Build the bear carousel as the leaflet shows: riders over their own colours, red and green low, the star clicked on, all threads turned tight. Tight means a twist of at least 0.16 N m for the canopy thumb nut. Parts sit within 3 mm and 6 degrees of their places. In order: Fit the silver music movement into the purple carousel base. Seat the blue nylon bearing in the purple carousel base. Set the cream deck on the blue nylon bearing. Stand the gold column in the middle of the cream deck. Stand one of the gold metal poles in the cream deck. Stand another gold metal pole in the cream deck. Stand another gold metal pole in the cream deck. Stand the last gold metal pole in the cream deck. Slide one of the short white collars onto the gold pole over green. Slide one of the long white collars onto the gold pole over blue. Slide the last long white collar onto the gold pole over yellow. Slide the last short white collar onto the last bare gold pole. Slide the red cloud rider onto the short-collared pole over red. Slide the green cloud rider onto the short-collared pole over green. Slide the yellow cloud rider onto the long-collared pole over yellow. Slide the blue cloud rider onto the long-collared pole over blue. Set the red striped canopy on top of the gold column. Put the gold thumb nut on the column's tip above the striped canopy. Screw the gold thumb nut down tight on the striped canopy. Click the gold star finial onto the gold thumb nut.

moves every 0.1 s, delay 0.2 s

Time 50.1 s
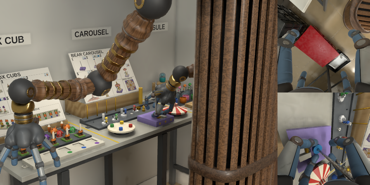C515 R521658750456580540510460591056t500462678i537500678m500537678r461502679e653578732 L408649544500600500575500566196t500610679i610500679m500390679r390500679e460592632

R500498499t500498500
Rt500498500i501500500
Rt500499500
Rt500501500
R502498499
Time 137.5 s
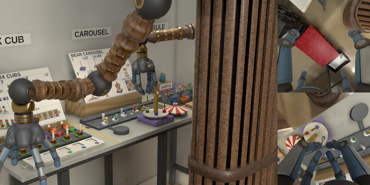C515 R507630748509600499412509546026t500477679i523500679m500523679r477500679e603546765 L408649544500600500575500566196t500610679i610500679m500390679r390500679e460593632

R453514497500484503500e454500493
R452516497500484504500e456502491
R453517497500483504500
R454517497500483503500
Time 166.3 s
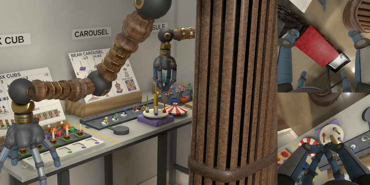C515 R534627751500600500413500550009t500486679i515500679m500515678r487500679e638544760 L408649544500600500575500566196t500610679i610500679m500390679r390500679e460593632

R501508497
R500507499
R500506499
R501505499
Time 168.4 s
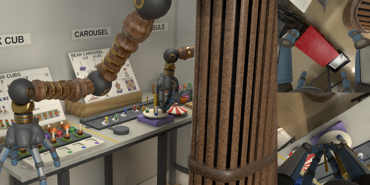C515 R535653748490599503414490550011t500485679i516500680m500516679r486500680e643558751 L408649544500600500575500566196t500610679i610500679m500390679r390500679e460593632

Rt500496500i503500500m500503500r497500500
Rt500497500i503500500r497500500
Ri502500500m500501500r497500500
Rm500500501
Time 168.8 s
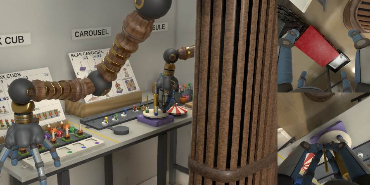C515 R535653748490599503414490550016t500483678i518500679m500518678r483500679e643558751 L408649544500600500575500566196t500610679i610500679m500390679r390500679e460593632

hold
hold
R501488499
R501474499
R501462500
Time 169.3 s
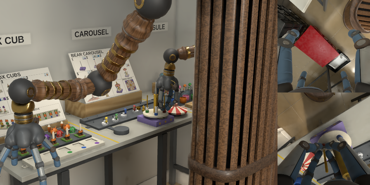C515 R535653748490599503414490550019t500481678i520500679m500519679r481500679e643558751 L408649544500600500575500566196t500610679i610500679m500390679r390500679e460593632

R500455499t500497501i502500500m500503500r497500500e502478510
R500450501500497500500t500492501i507500500m500508500r493500500e500472512
R499450504500495499500t500493500e498470513
R497458511499492499500e494471513
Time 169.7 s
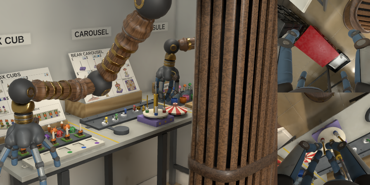C515 R535640748490599503414490550019t500481679i520500679m500519679r480500679e645551754 L408649544500600500575500566196t500610679i610500679m500390679r390500679e460593632

R495469520499489498500
R490481528499488498500
R484493533500487498500
R478506536500485498500
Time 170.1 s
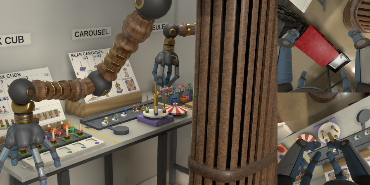C515 R534620754491600502409491540033t500473679i526500679m500526679r474500679e644538759 L408649544500600500575500566196t500610679i610500679m500390679r390500679e460593632

R472515535500484498500e461498512
R466522530501484498500e454502511
R463526524502484498500e451507508
R461529517502484498500e448510505
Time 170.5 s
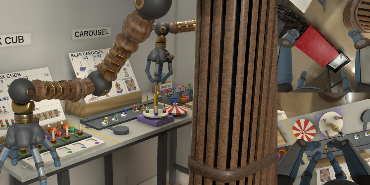C515 R525621769494600499402495518034t500473679i527500679m500527679r474500679e632535764 L408649544500600500575500566196t500610679i610500679m500390679r390500679e460593632

R460530511502484498500e447511502
R461529505502484499500e449512499
R464527501502486499500e454513496
R473522498502491499500e463511495
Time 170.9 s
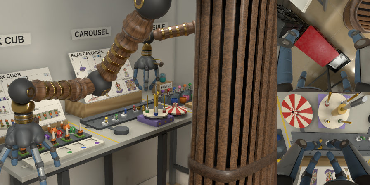C515 R507634778499600498400499493034t500473679i527500679m500527679r474500679e609538767 L408649544500600500575500566196t500610679i610500679m500390679r390500679e460593632

R483516497502495500500e476508496
R493509497
R499503498
hold
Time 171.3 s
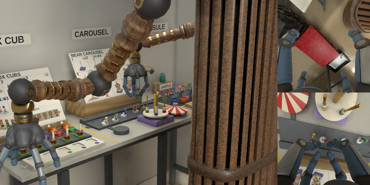C515 R495644778501600500402501478034t500473679i527500679m500527679r474500679e594542765 L407649544500600500575500566196t500610679i610500679m500390679r390500679e460593632

hold
R499520497500503501500
R497539495500505501500
R499537495e488521491
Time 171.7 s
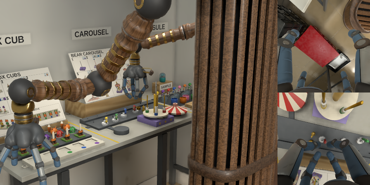C515 R494645778500600500403500478034t500473679i527500679m500527679r474500679e593543765 L408649544500600500575500566196t500610679i610500679m500390679r390500679e460593632

R500524498e491511494
R501514499
R502507499
R502502500
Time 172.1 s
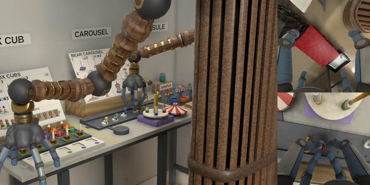C515 R493659777500600500402500482034t500473679i527500679m500527679r474500679e590551762 L407649544500600500575500566196t500610679i610500679m500390679r390500679e460593632

hold
hold
Rt500502500i497500500m500496500r503500500
Rt500505500i495500500m500494500r506500500
Ri495500500
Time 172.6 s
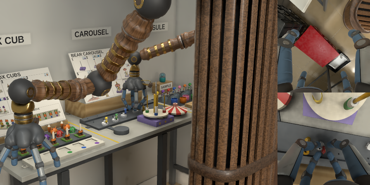C515 R493662777500600500402500482034t500473679i527500679m500527679r474500679e590552761 L408649544500600500575500566196t500610679i610500679m500390679r390500679e460593632

Rt500505500i495500499m500494499r506500499
Rt500505500i495500499m500494499r506500499
Rt500505500i495500500m500494500r506500500
Rt500505500m500495500
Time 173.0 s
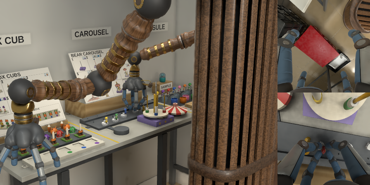C515 R493662777500600500402500482023t500478679i522500679m500521679r479500679e590552761 L408649544500600500575500566196t500610679i610500679m500390679r390500679e460593632

Rt500505500i496500500m500495500r505500500
Rt500499500i495500500m500499500r506500500
Rt500499499i495500500r504500499
Rt500499499i495500500m499500499r501500499
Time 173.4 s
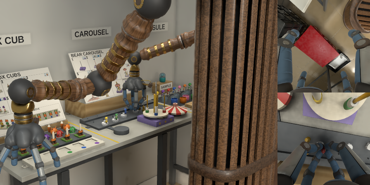C515 R493662777500600500402500482014t500483679i517500679m500517680r484500679e590552761 L408649544500600500575500566196t500610679i610500679m500390679r390500679e460593632

Rt500505498i496500497m499493496r506500496
Rt500509497i491500494m499487494r512500494
Rt500510496i490500493m500486493r514500493
Rr513500493
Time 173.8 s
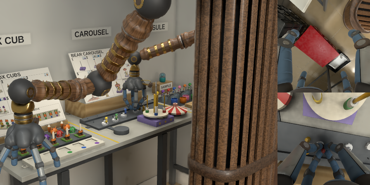C515 R493662777500600500402500482015t500482679i514500680m500516679r485500680e590552761 L408649544500600500575500566196t500610679i610500679m500390679r390500679e460593632

hold
hold
R502488499
R505476499500498500500
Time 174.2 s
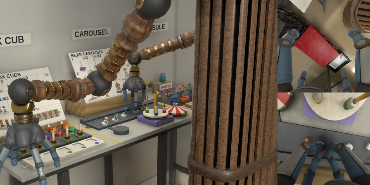C515 R493662777500600500402500482012t500484679i514500679m501515679r487500679e590552761 L408649544500600500575500566196t500610679i610500679m500390679r390500679e460593632

R512469500500487500500
R520469500500475500500t500510495i488500493m499485492r514500492e518478510
R525471499500470500500t500509495i490500494m499487493r512500493e521475510
R527472497499469499500t500510495i488500493m499485492r514500492e523476508
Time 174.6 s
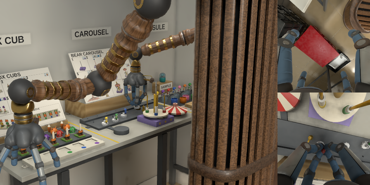C515 R496653777499600501404500474012t500484679i514500679m501515679r487500679e594548763 L407649544500600500575500566196t500610679i610500679m500390679r390500679e460593632

R528473495499469499500t500511494i487500493m499484491r515500491e522477507
R528475493499469499500i486499492m499483490r516500491
R528475491500469499500
R527475488500469500500
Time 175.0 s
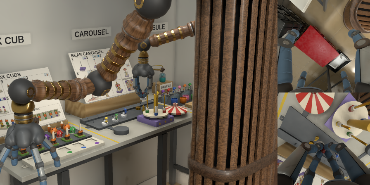C515 R507641776499600501426500433011t500484679i514501678m501515679r487500679e606536767 L408649544500600500575500566196t500610679i610500679m500390679r390500679e460593632

R527476485499469500500e521476502
R526477483499469499500
R525478481500469499500
R524479479499469499500i487500493
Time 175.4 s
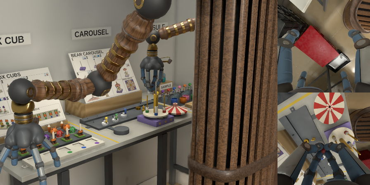C515 R518632772499600501460501409011t500484679i514500678m501515679r487500679e619526768 L408649544500600500575500566196t500610679i610500679m500390679r390500679e460593632

R522480476499469499500
R521482473499469499500e513478499
R519485470500469499500 Le500499502
R517488468500469500500
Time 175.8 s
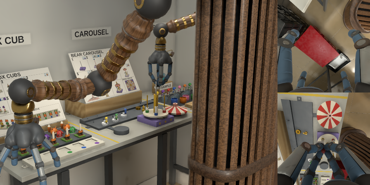C515 R530621762500600501513501401011t500484679i514500679m501515679r487500679e629517768 L408649544500600500575500566196t500610679i610500679m500390679r390500679e460593632

R513496469499471500500
R511505471499475499500t501512494i488500493
R506511480500483499500
R503516488499491500500
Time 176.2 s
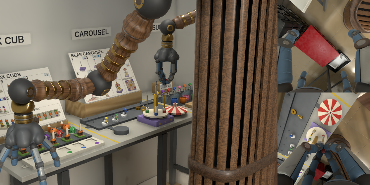C515 R537617748499600501557501418011t500484679i514500679m501515679r487500679e633509767 L408649544500600500575500566196t500610679i610500679m500390679r390500679e460592632

R501511494t501510494i490500494m499485492r514500492
Rt501509495i492500496m499487494r511500494
R501499499500500500500t501509495
Rt501509495m499487493
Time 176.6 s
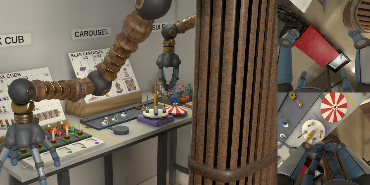C515 R539622743500600500570500429011t500484679i514501679m501515679r487500679e632512767 L408649544500600500575500566196t500610679i610500679m500390679r390500679e460592632

R500500501t501509495
R500504510
R500508517
R500509513
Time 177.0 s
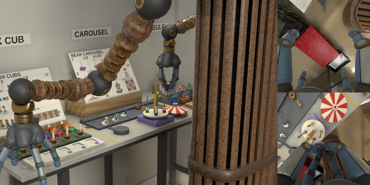C515 R539622743500600500570500429011t500484679i515501679m501515680r487500679e632512767 L408649544500600500575500566196t500610679i610500679m500390679r390500679e460592632

R500508504
R500506499
R501505498
R501505499
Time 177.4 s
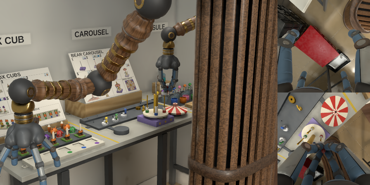C515 R538626748500600500570500429011t500484679i515501679m501515680r487500679e632514767 L408649544500600500575500566196t500610679i610500679m500390679r390500679e460592632

R501504499
R500502499
hold
hold
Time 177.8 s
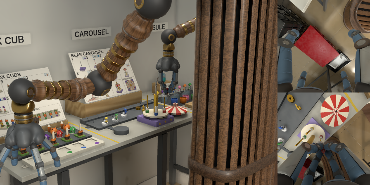C515 R538629748500600500570500429011t500484679i515501679m501515680r487500679e632516767 L408649544500600500575500566196t500610679i610500679m500390679r390500679e460592632

Rt501509495i492499496m500486492
R501500499
R501508500500501499500
R501518500499501499500
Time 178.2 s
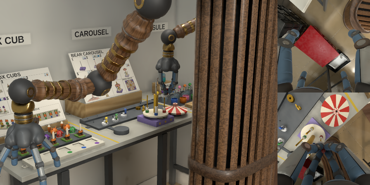C515 R538629748500600500570500429011t500484679i515500679m501515680r487500679e632516767 L408649544500600500575500566196t500610679i610500679m500390679r390500679e460592632

R500529500499501499500
R500535499
R500526499
R501512499t501507496i494500497m499489494r509500495
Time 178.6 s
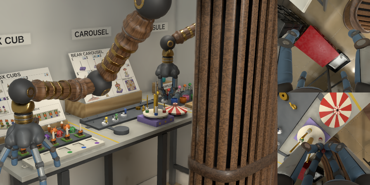C515 R538639748502600499569498428011t500484679i515500679m501515679r487500679e630521767 L408649544500600500575500566196t500610679i610500679m500390679r390500679e460592632

R501503499t500503499i498500499m500496498r503500499
Rt500499500i501500500m500501500r499500500
Rt500499500i501500500m500501500r499500500
Rt500498500i502500500m500502500r498500500
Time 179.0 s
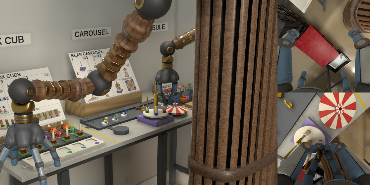C515 R538644748501600499569498428013t500484679i515500679m501516680r486500680e629527767 L408649544500600500575500566196t500610679i610500679m500390679r390500679e460592632

Rt500498499i502500499m500502499r498500499
Rt500494499i506500499m500506499r493500499
Ri506500500m499506500r492500500
Rt500497500m499504500r493500500
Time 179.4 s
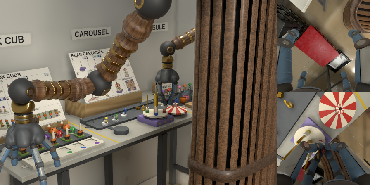C515 R538644748501600499569498428017t500482679i517500679m501518680r485500680e629527767 L408649544500600500575500566196t500610679i610500679m500390679r390500679e460592632

hold
hold
hold
R501488499
R501474499t500497500i503500500m500503500r498500500e501482502
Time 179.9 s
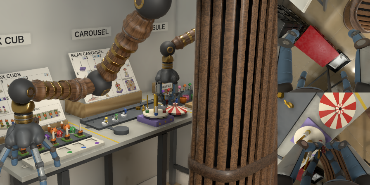C515 R538644748501600499569498428026t500477679i523500679m500523679r477500679e629527767 L408649544500600500575500566196t500610679i610500679m500390679r390500679e460592632

R500461499t500496500i504500500m500504500r496500500e503472503
R499453499500501500500e503470502
R495449498500507500500e502470502
R490449497500513500500 Le500501501
